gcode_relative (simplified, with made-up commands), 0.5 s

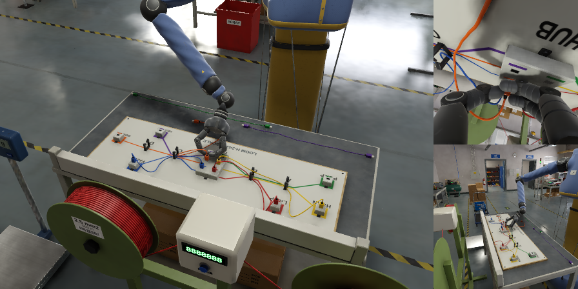R 743 -410 67, 74 -22 -63, 11 97 -22, 0, tips 0 -14 161, 15 -1 156, -15 16 162. Base. Camera 1975 -197 1184, -76 -10 -64, -13 99 0

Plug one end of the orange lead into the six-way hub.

G91 G1 X1.1 Y0.2 Z0.7 A1.0 B4.1 C0.0 S0.0
M100 (base) 0.0 0.1 0.0
